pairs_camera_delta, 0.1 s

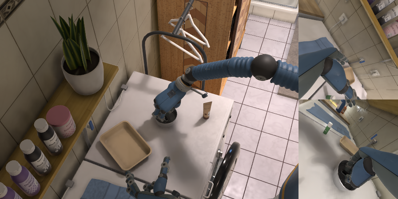R 86 85 1997, -14 48 87, -81 45 -38, 7, tips 27 61 196, 41 94 198, 11 93 198, -18 66 92. L -6 299 1527, -9 -67 73, 87 -41 -27, 154, tips 26 18 196, 41 -167 199, 11 -168 200, -18 -65 107. Camera 1728, -7 -57 -82

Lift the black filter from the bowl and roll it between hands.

R: position x=+0 y=+0 z=+0 rotation rx=+0.1 ry=+0.1 rz=-0.1 grip=-7 thumb thumb_x=+0 thumb_y=+5 thumb_z=-2 index index_x=-1 index_y=-2 index_z=-1 middle middle_x=+0 middle_y=-1 middle_z=+0 ring ring_x=+0 ring_y=+1 ring_z=-2 | L: position x=+0 y=+0 z=+0 thumb thumb_x=+0 thumb_y=-4 thumb_z=+1 index index_x=+1 index_y=+6 index_z=+0 middle middle_x=+0 middle_y=+4 middle_z=+0 ring ring_x=+0 ring_y=+0 ring_z=+0
